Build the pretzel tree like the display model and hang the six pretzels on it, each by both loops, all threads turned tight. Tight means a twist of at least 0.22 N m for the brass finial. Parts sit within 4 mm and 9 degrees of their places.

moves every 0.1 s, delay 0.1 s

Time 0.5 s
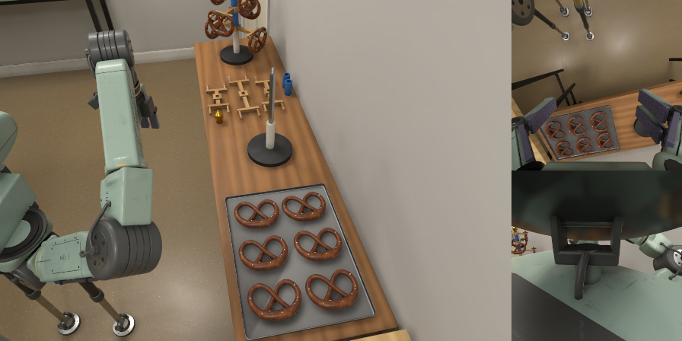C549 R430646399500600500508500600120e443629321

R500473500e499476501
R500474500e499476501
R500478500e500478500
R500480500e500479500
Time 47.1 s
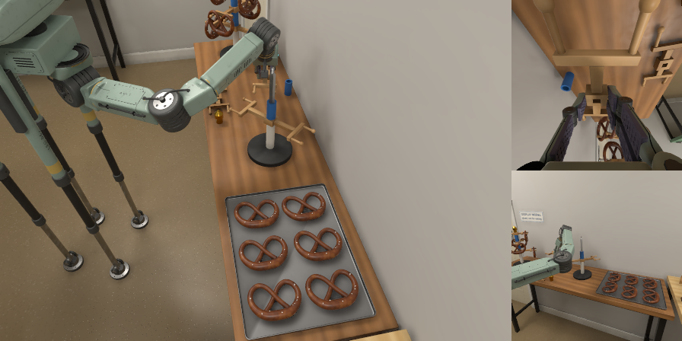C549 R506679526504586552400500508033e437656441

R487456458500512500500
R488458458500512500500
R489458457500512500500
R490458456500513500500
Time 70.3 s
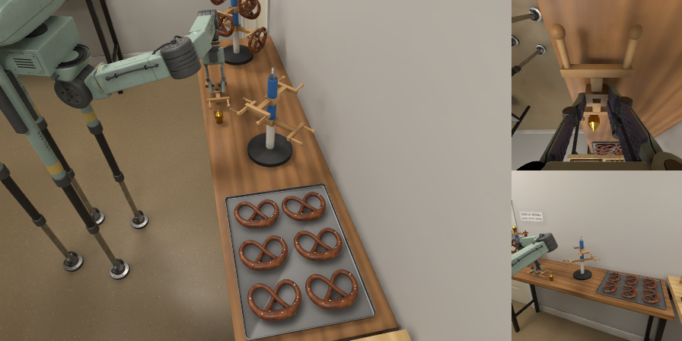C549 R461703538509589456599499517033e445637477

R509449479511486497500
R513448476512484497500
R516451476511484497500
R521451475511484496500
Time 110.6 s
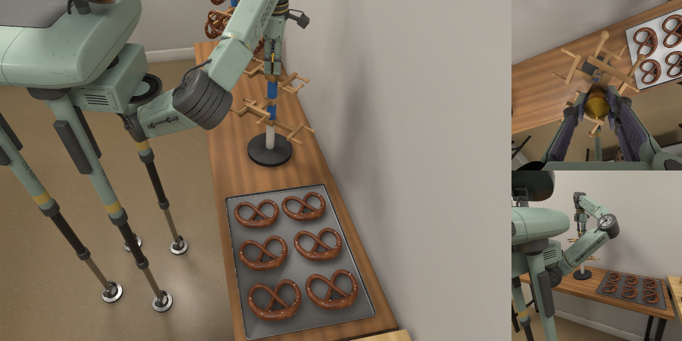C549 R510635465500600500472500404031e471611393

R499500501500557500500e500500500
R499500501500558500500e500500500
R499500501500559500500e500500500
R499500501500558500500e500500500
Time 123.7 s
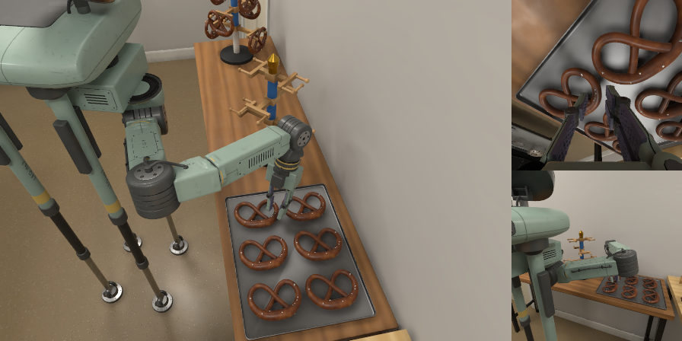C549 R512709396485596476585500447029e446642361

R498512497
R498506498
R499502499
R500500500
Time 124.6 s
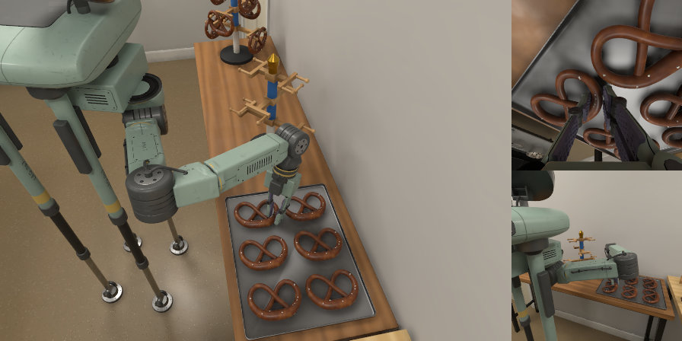C549 R511713395486596476585500447021e445645360

hold
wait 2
R500490500
R500479501501500500500
R498473502504501499500
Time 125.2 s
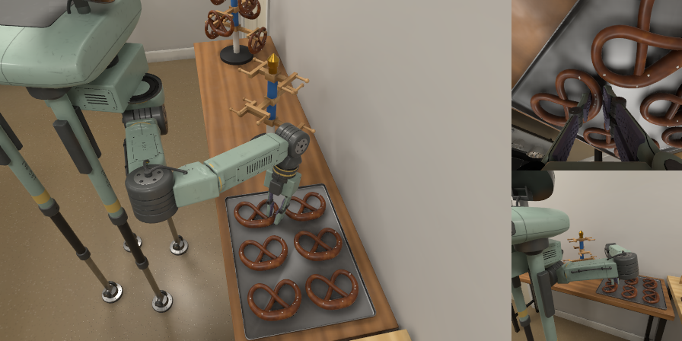C549 R511712395486596477585500447020e444644360

R496474505508502498500
R493474510514503495500
R489474514520505493500
R485472518527508493500
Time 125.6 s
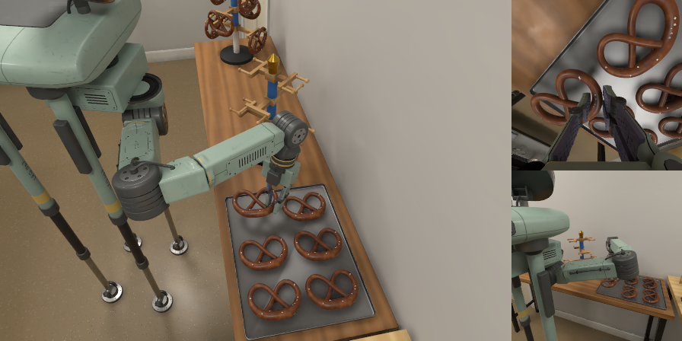C549 R509699398491599492583503445020e434644358

R484471520530510493500
R484471521532511493500
R484474522532511494500
R485477522533513494500
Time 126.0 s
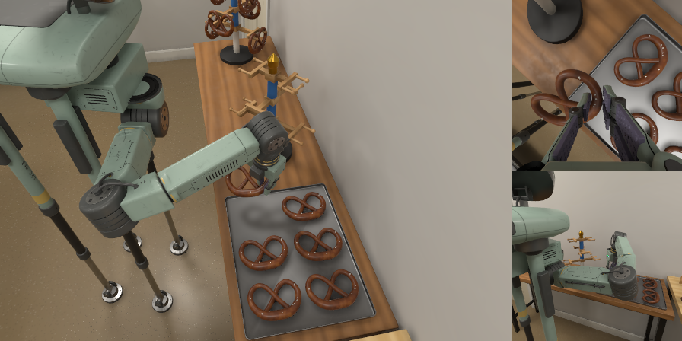C549 R503689405502596528577517438020e421653355

R488480521531513494500
R490482521531513494500
R491484522531513493500
R493486522532513492500
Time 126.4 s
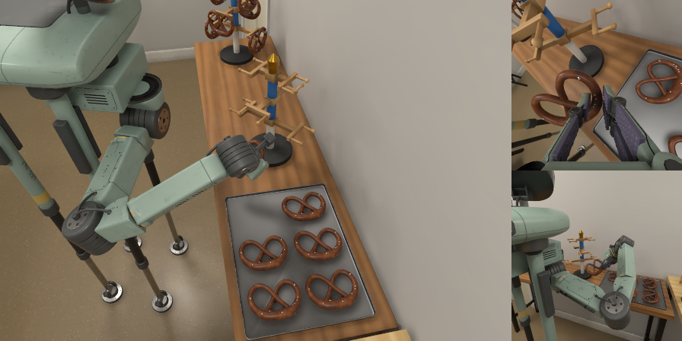C549 R497679415522569569567541438020e402678357

R496488522532512491500
R499491521529510492500
R501493518525507493500
R502496513518505494500
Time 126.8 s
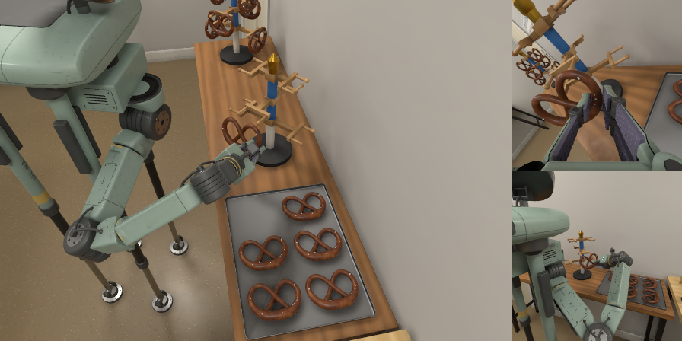C549 R496674425542530586563558449020e392704368

R502498508511503496500
R501499505
R501500501502500500500
hold
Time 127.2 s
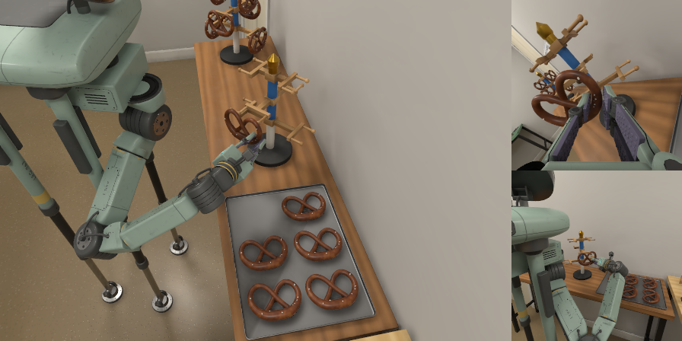C549 R497673428546515587565562455020e391711372

hold
hold
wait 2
R505500506500500501500
R510500513501500502500
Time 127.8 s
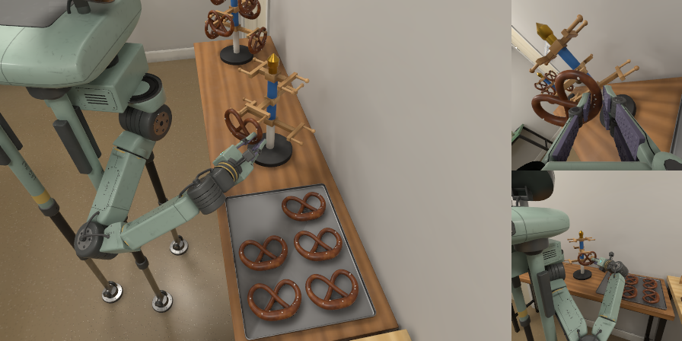C549 R497673428546515588565562456020e391711372

R512500516
R511501515
R509503513
R507505509
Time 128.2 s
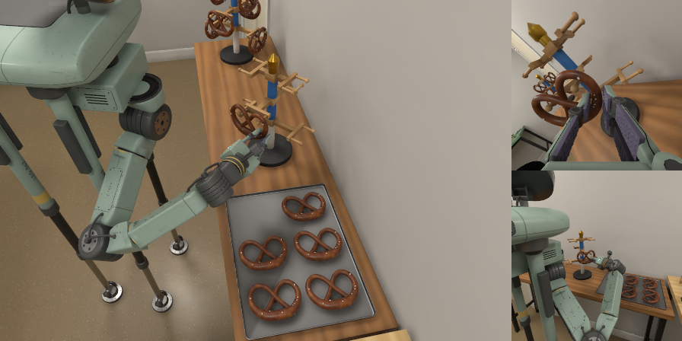C549 R501673433545515588563564456020e396710369

R504506505
R501507502
hold
R500501499500500501500
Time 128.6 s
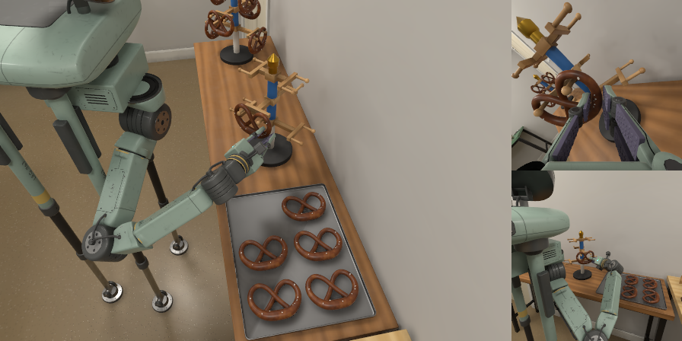C549 R503676436546515588564564456020e397711370

hold
hold
R500500500500500500513
hold
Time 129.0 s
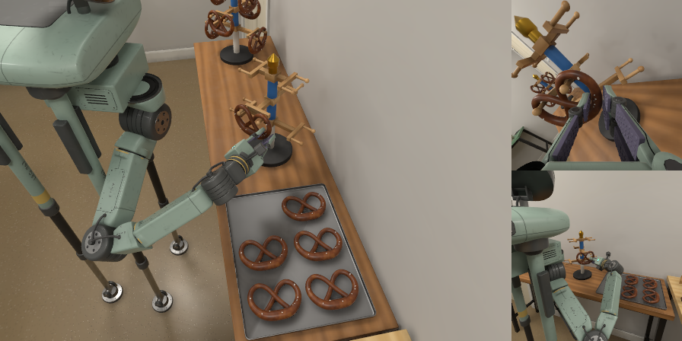C549 R503676436545515588563564456020e397711370

hold
hold
hold
hold
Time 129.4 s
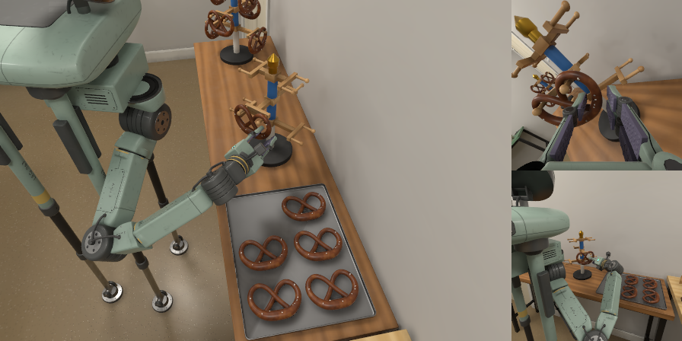C549 R503676436545515588563564456033e397711370

R495499492
R491497484
R491496480499499499500
R493495482497496498500
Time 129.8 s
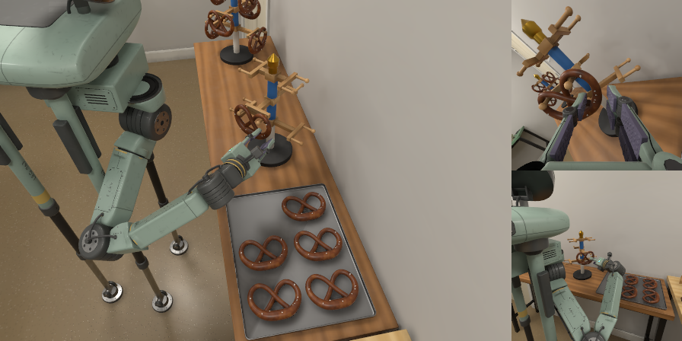C549 R501675431545516588564564456033e395711371

R498494485494491496500
R502492490491486493500
R507489494488480490500
R512487498487476489500
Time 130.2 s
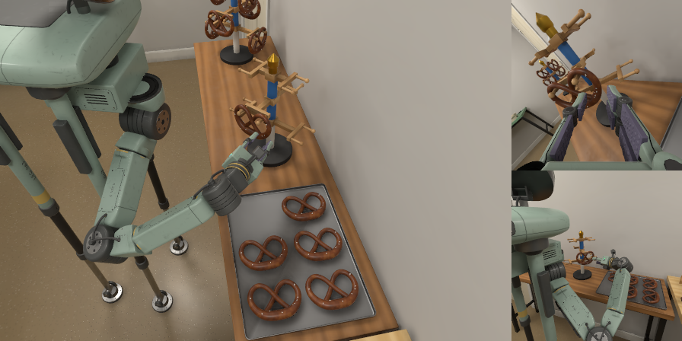C549 R501672426530523593577552462033e406704364

R515487502487474487500
R515488505487473486500
R514490507488473487500
R513492509488474487500e556466499
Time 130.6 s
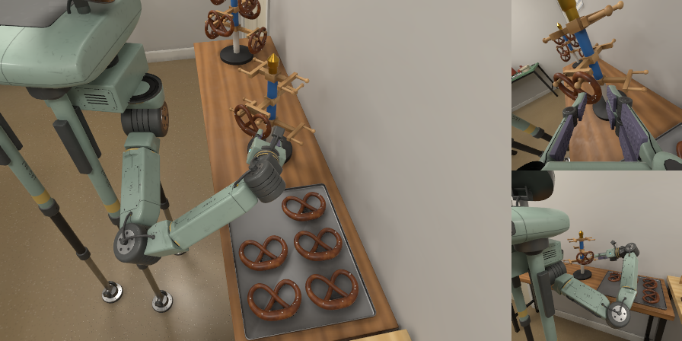C549 R507667427498539592595530489033e432691359

R511495509488474487500e553467504
R509496509487473488500e550468508
R506499509487473489500e542462509
R504501508487473490500e532452508
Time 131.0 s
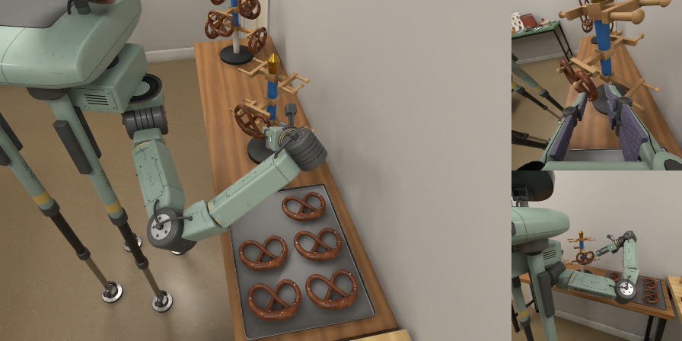C549 R511665430475555580597515519033e449681360

R500503506488475492500
R499504505489478494500e516453508
R498504503492484496500e507460505
R498501501495491497500e502475503
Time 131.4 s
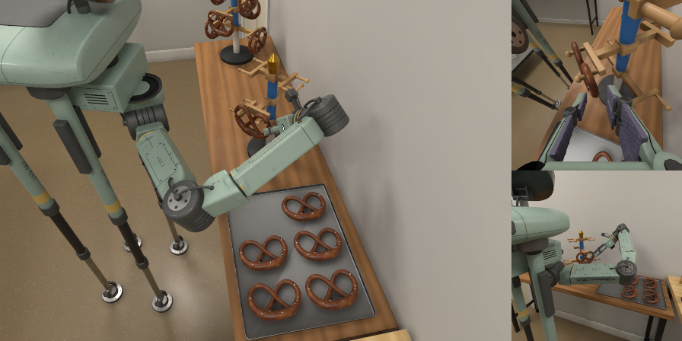C549 R511666433457570557586512550033e461662364

hold
R500501500500499500500
hold
hold
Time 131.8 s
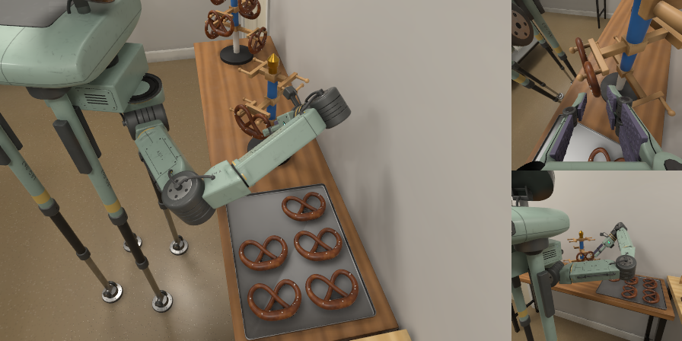C549 R511667433455572553583511554033e461656365

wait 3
R497504503e497495499
R494509506e494491498
R493511508499500500500e492492497
R493511508e495496498
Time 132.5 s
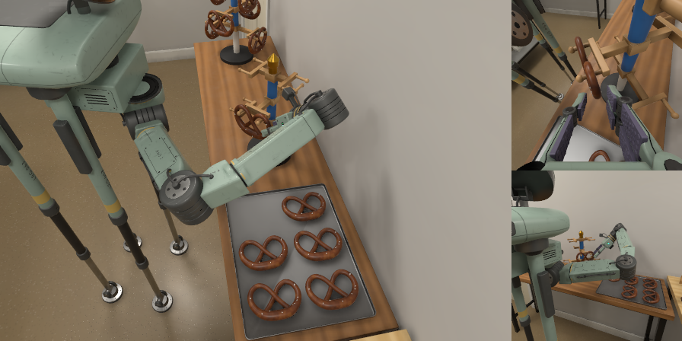C549 R509669435455572553583512554033e459653364

R494510507e496500498
R496508505
R498504503
R499501501
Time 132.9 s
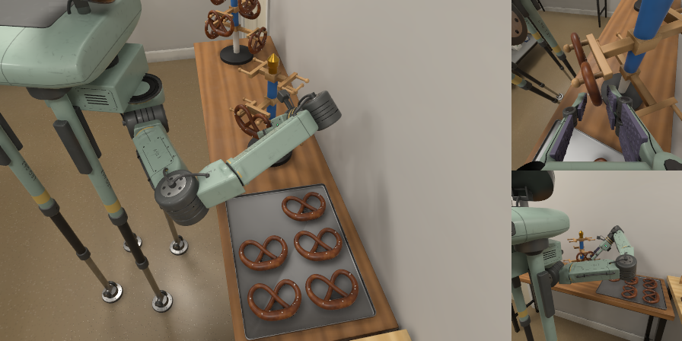C549 R507673437455572552583512554033e458654364

hold
R500500500500500500476
R500500500
hold
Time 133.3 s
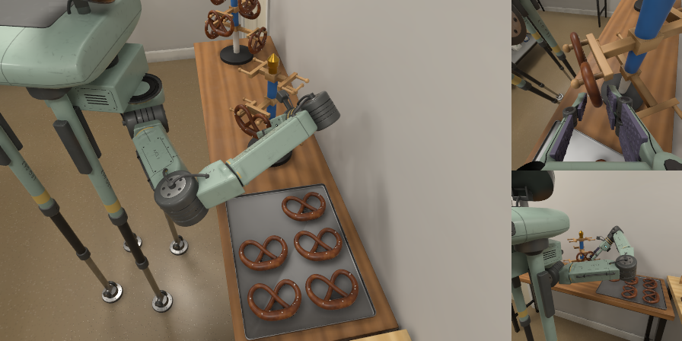C549 R507673437455572552583512554032e458654363

hold
hold
hold
hold
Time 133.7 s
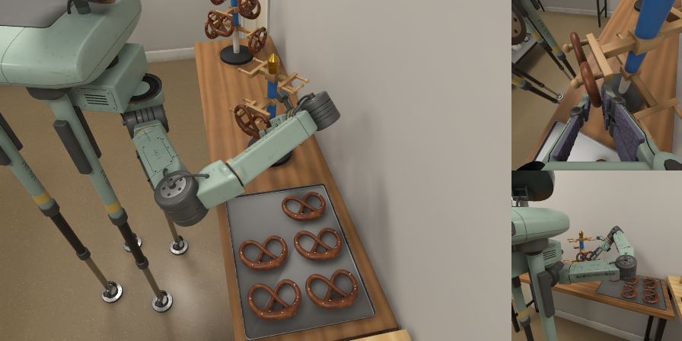C549 R507673437455572552583512554018e458654363

hold
hold
hold
R499495498
R497490496
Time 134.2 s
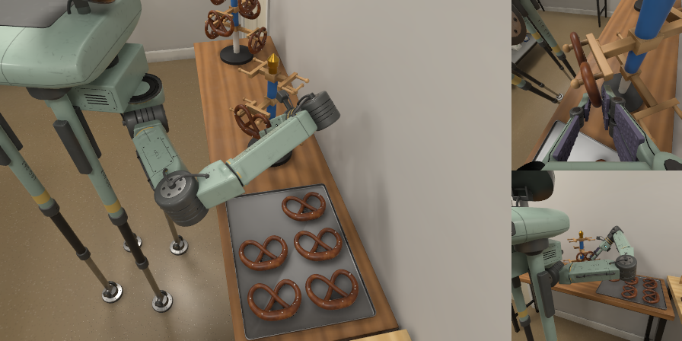C549 R507673437455572552583512554017e458654363

R492491489
R486496481e478490492
R482501475501504500500e464487488
R480504471501509500500e456494486
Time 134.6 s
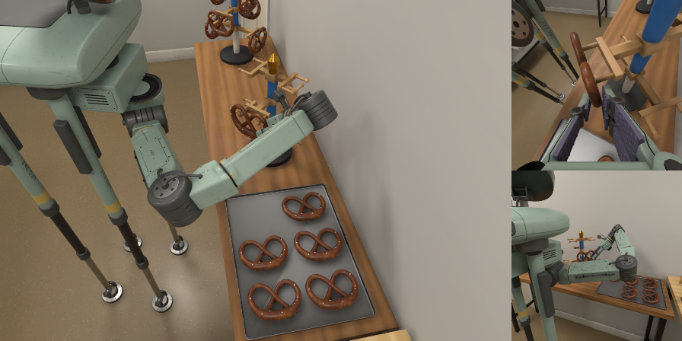C549 R503670433455573553583512554017e453652362

R481509466501517500500e445507484
R485513462501524500500e439513486
R494514461502529501500e442512491
R505514462502531502500
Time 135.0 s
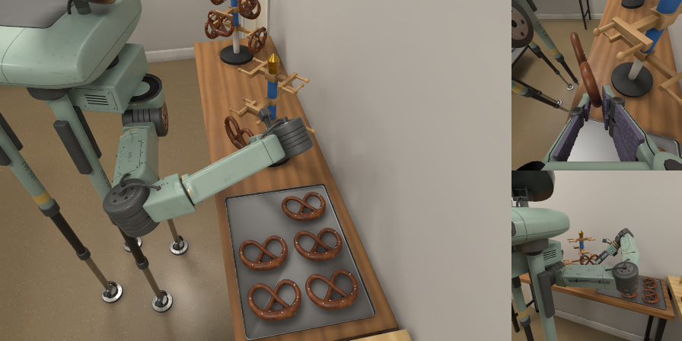C549 R495674417473572565595511528017e424654355

R518513465501532503500
R529512470500533503500
R540511476499534503500e488503500
R545509485499534503500
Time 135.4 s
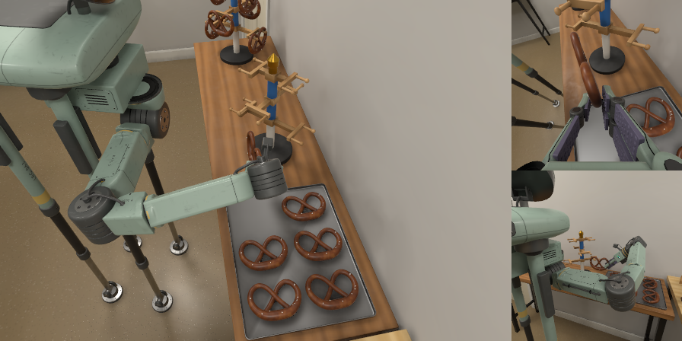C549 R504680403503570571597515481017e414656355

R547507496498534502500
R544506506497531500500
R536504517497528499500
R527503526497525498500
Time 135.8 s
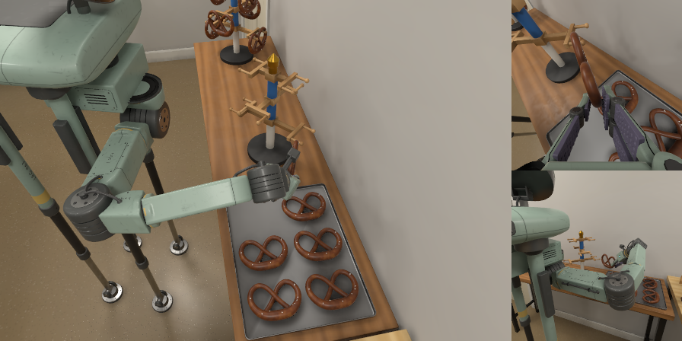C549 R523683402533572561577516439017e413650355

R518504536498522497500
R511506542499518496500e498460511
R508511546499511497500e510466510
R507513544e521481506
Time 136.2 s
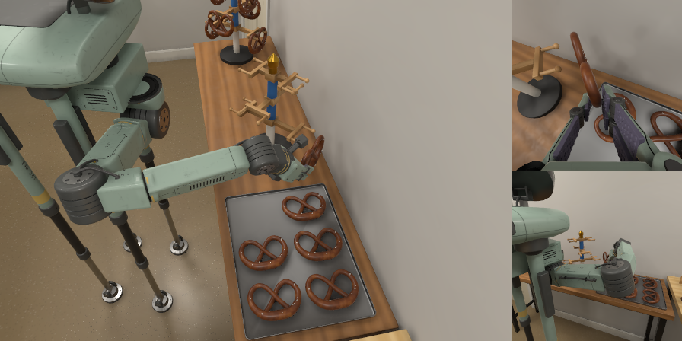C549 R530685414551572547557512419017e413639358

R506512535e522498500
R504508523e518507498
R502503511
R500501504
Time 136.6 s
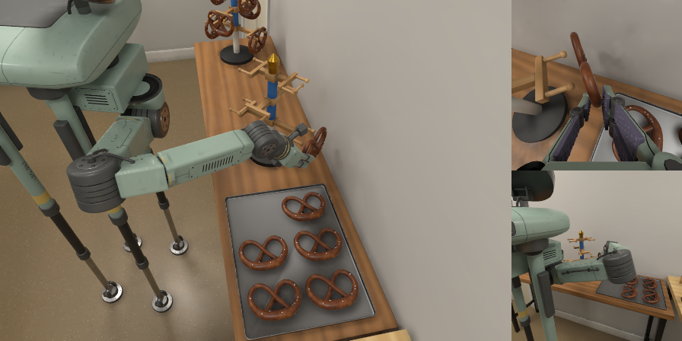C549 R533690429553572545555511417017e421636359

hold
hold
hold
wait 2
R494500505
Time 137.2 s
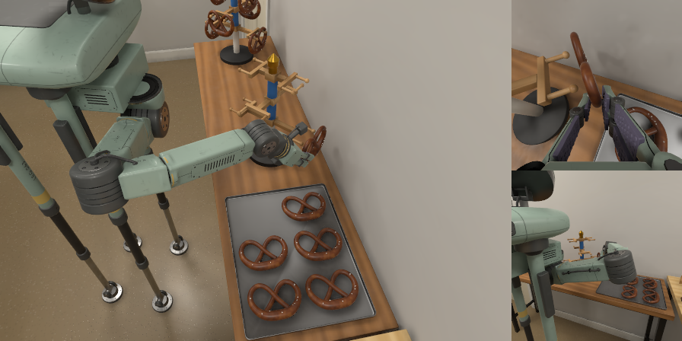C549 R533690429553572545555511417017e421636359

R488500510
R484500512
R484501511e492503499
R487503510e494511496
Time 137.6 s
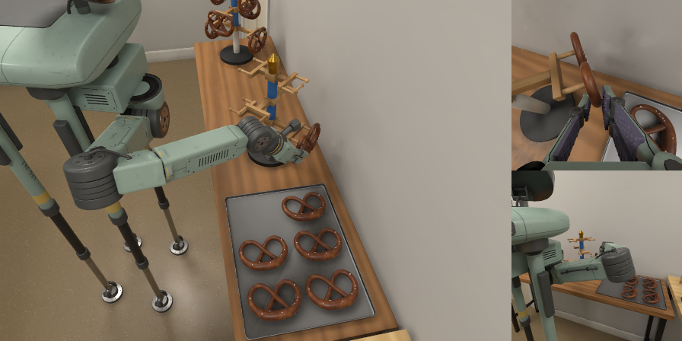C549 R528690433553572544555511417017e419633360

R491505508501499500500e497512496
R495507504e499507498
R498507501e500504499
R500504500e501501500
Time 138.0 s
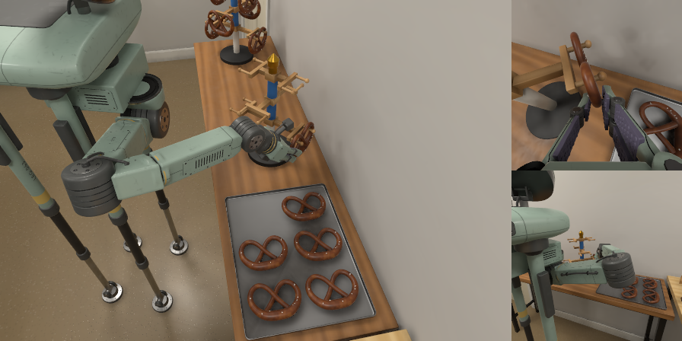C549 R524693436552572545556511418017e417637359

Re501500500
hold
hold
R500500500500501500513
